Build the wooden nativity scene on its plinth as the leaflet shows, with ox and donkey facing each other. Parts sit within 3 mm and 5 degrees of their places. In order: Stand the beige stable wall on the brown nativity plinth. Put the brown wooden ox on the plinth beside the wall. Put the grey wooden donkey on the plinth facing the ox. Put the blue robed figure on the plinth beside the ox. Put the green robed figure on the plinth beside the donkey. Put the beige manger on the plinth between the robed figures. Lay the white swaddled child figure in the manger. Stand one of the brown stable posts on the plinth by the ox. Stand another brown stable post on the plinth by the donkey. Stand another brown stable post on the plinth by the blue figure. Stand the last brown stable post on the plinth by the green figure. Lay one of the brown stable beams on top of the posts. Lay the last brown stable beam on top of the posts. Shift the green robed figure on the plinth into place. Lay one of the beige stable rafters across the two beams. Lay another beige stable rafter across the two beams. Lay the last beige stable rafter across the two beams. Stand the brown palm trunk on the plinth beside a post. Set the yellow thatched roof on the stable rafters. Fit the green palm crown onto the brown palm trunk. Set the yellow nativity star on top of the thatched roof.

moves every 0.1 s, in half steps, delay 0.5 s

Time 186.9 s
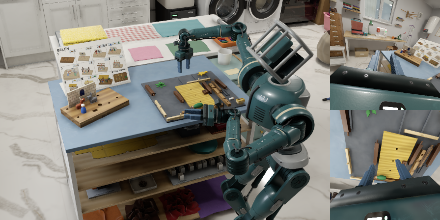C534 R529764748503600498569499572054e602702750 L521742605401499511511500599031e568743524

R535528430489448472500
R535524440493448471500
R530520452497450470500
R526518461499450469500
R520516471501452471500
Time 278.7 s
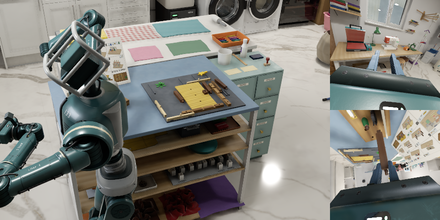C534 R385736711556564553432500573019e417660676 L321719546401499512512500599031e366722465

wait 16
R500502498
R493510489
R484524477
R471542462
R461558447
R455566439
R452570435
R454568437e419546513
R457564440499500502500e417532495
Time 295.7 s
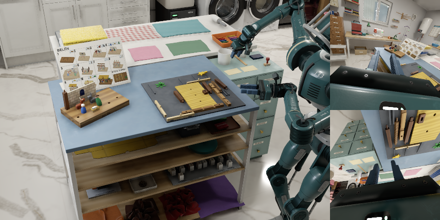C534 R605750766481588543408500460034e681673767 L587724628401499511511500599031e633725548

R500544500e500544500 L500544500e500544500
R500542500e502544500 L500542500e500542500
R500542500e502544500 L500542500e500544500
R500542500e500544500 L500544500e500544500
R500542500e500542500 L500544500e500544500
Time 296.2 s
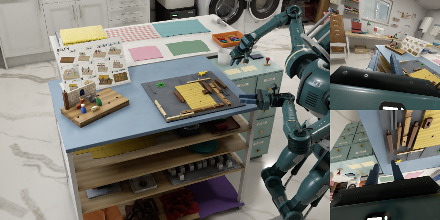C534 R605765766481588543408500460034e680687767 L587738628401499512512500599031e633740548

R500542500e500542500 L500542500e500542500
R500542500e500542500 L500540500e500542500
R500540500e502542500 L500538500e500540500
R500530500e505540497 L500532500e500536500
R500518500e503526497 L500518500e500522500
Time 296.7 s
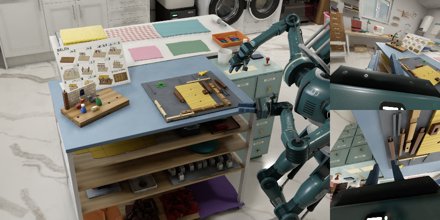C534 R605776766481588543408500460034e681699767 L587750628401499511511500599031e633752548

L500506500
hold
hold
hold
hold
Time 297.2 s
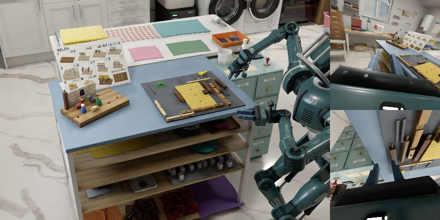C534 R605785766481588543408500460034e681709767 L587759628401500512512500599031e633761548

R496504501
R488508503500498500500
R478514503
R470518505500498500500
R468522505500496500500
R468520505500496500500
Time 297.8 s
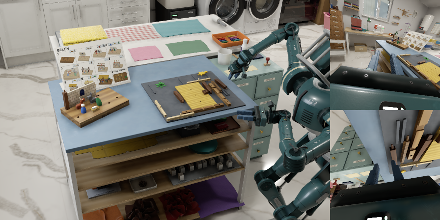C534 R605786766481588543408500460034e681710767 L587759628401499512512500599031e633762548

R476516503
R484510504500498500500
R492504502
hold
hold
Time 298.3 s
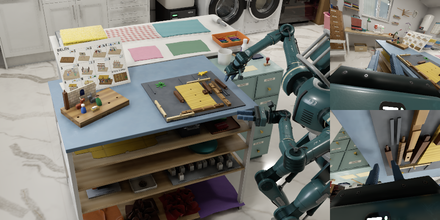C534 R598790768480588543409500458034e673714769 L587759628401500511511500599031e633762548

hold
hold
hold
hold
hold
R500510500
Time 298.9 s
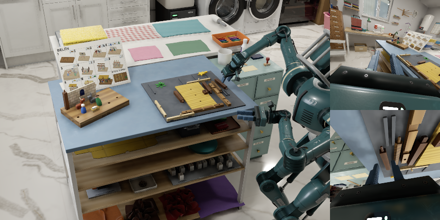C534 R595792768480588543410500457034e671715770 L587759628401499512512500599031e633762548

R500520500498498500500
R500532500
R500540500
R500538500500500498500
R500530500
R500520500
R500512500
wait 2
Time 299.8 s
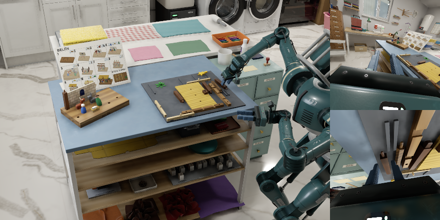C534 R595798768479589542410500456034e670718771 L587759628401499512512500599031e633762548

hold
R500500500500500500466
hold
hold
hold
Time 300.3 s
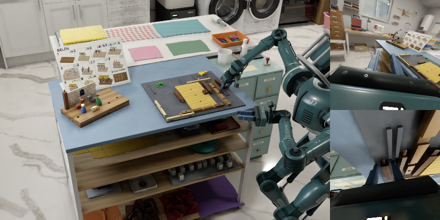C534 R595803768480589541410500456034e668721772 L587759628401499512512500599031e633762548

hold
hold
hold
hold
R500490500
R500480500
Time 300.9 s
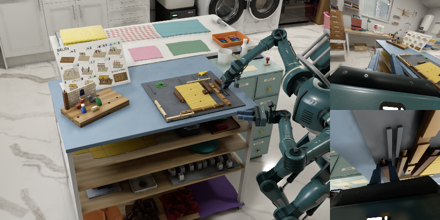C534 R595803768480589541410500456019e668721772 L587759628401499512512500599031e633762548

R500464500
R500450500
R502442500
R502440500
R500438500
R502440501500502500500
R513452503493506497500
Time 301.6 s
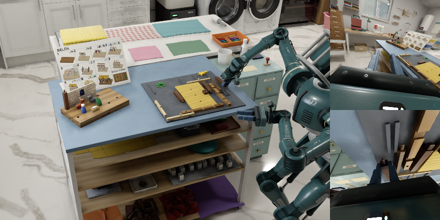C534 R595798768480589541410500456019e669719771 L587759628401499512512500599031e633762548

R527466508487512495500
R549490515473524492500
R569510521462532488500
R572518520456538488500
R570514517453540490500
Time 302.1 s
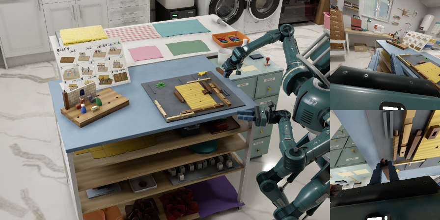C534 R596780768481590540409500458019e676712768 L587759628401499511511500599031e633762548

R557508514449542493500
R542500513450542497500
R526490515451540501500
R514480517450540505500
R499472523451542509500
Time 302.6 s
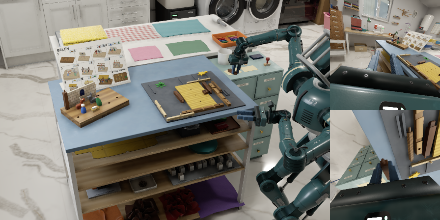C534 R613781773497600509401498487019e689716770 L587759628401499512512500599031e633762548

R487464532452542515500
R477456542453540519500
R471450550456540521500
R465446562460538524500
R463442570463538527500
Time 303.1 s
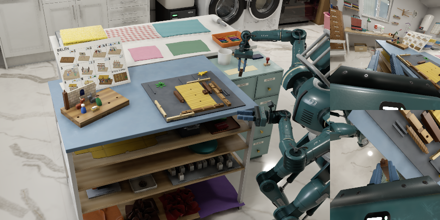C534 R619778777491594467403499524019e696721772 L587759628401499512512500599031e633762548

R464442576467536526500
R466444576471532525500
R474456557480524519500
R482474537486516511500
R490486519493508506500
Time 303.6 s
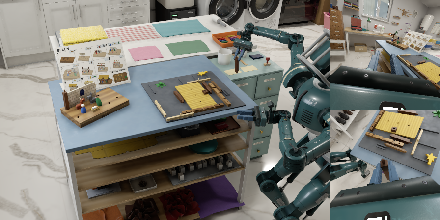C534 R612765791457569442419499559019e695730776 L587759628401499512512500599031e633762548

hold
hold
hold
hold
B503500500
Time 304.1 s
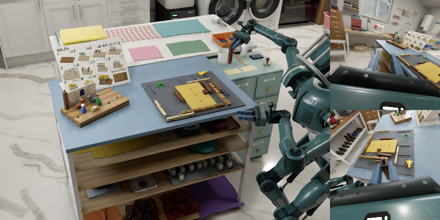C534 R605753807433546442435500576019e687738779 L587759628401499512512500599031e633762548

B508501500
B514502500
B520503500
B525504501
B530505501
B535505500
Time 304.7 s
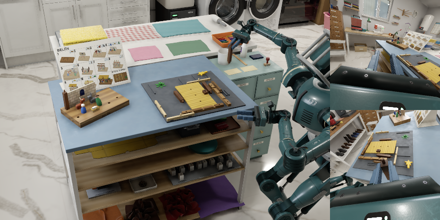C534 R603753806433546442435500576019e685737779 L586759628401499512512500599031e632762548

B540506500
B545507501
B549507501
B553507501
B557508501
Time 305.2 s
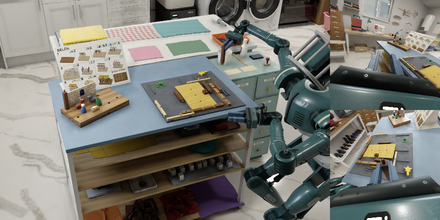C534 R591753802433546442435500576019e675737775 L574759624401499511511500599031e622762544

B560509501
B563510501
B566510501
B568510501
R500500500 B569510501
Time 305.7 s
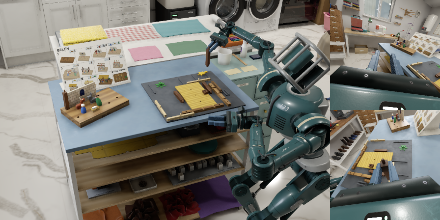C534 R562753793433546442435500576019e644737766 L545759615401499511511500599031e591762535

B571510501
B572511501
B572511501
B572511501
B572510501
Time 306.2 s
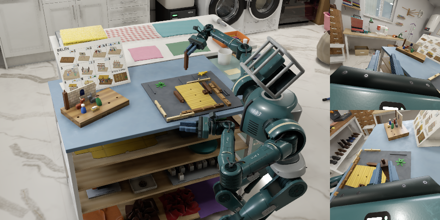C534 R529753783433547442434500575019e616737757 L513759605401500511511500599031e564762526

B571510501
B569510501
B567510501
B565510501
B563510501
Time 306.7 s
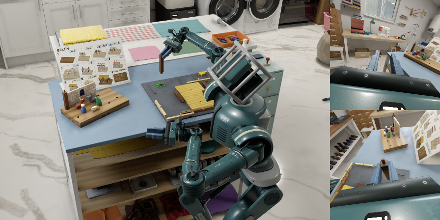C534 R487753769434547442434500575019e569737742 L471759591401499510510500599031e519762511

B560509501
B557508501
B552507501
B548507500
B544507500
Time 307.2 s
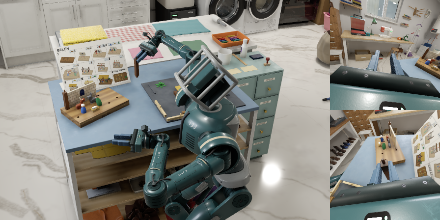C534 R454753758434547441434500575019e540737733 L439759580400500510510500600031e490762501

B540506501
B535505501
B529504500
B524503500
B518503501
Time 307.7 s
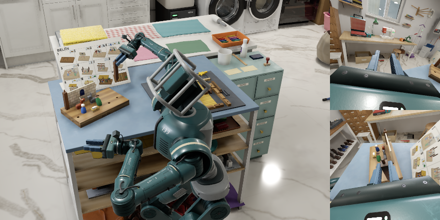C534 R425753749434547441434500575019e511737724 L411759570400500510510500600031e461762492

B513502500
B507501500
hold
hold
hold
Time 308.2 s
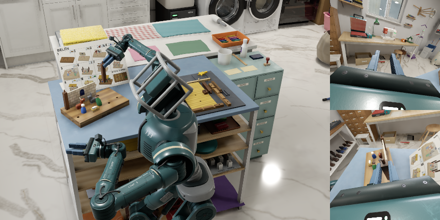C534 R409753743434547441433500575019e493737718 L395759565400500509509500600031e444762486

hold
R497508495
R495518489500498500500
R490530484500496500500
R487540480
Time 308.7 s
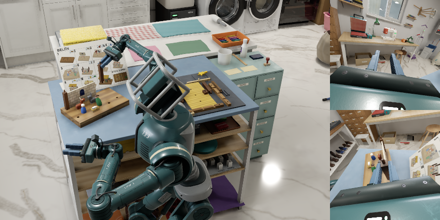C534 R407753743434547441433500575019e489737717 L393759564400499509509500600031e441762485

R487540480500498500500
R488536482500498500500
R489534486
R489530490
R492522494
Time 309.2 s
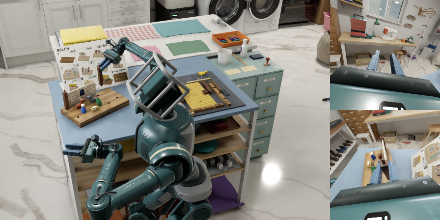C534 R404759739435547440432500573019e491739717 L393759564400499509509500600031e441762485

R495514495
R497506497
hold
hold
hold
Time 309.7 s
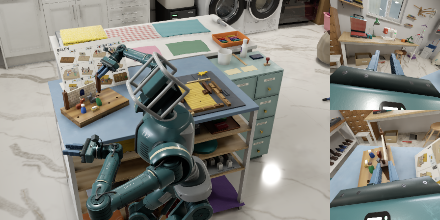C534 R402768736436547439431500573019e491740717 L393759564400499509509500600031e441762485

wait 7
R498502499
R493504496
R493506496500498498500
R495506497
R498508499
R500510498
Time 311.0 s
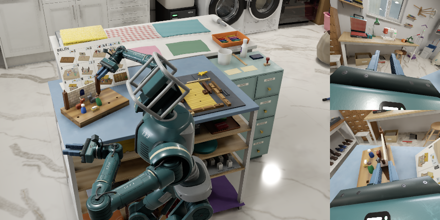C534 R401769735436547439431500573019e491740717 L393759564400499509509500600031e441762485

R500510500
R500510502
R500512500
R500510500
R500508500
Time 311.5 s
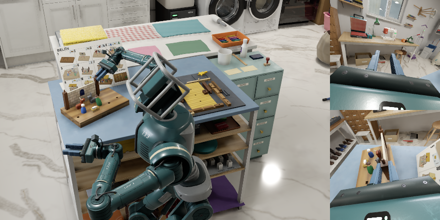C534 R400770734437547439431501572019e490741717 L393759564400499509509500600031e441762485

R500506500
hold
R500502500
hold
hold
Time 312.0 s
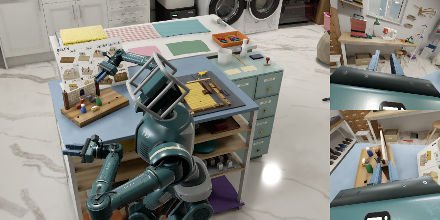C534 R400773734437547439431501572019e490741717 L393759564400499509509500600031e441762485

R500502500500500500510
R500502500500500500509
hold
hold
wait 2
R500492500
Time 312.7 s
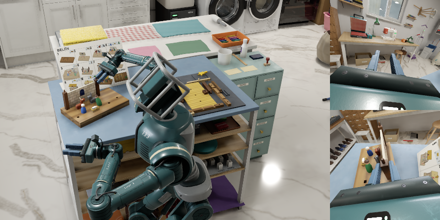C534 R400774734437547439431501572029e490742717 L393759564400499509509500600031e441762485

R500482500
R500470500
R500460500
R500454500
R500452500
R500452500
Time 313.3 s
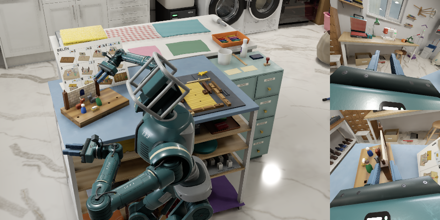C534 R400772734436547439431501572028e490741717 L393759564400499509509500600031e441762485

R502454500
R511466495503494497500
R524482488507486494500
R546510479512474491500
R568534474518464488500
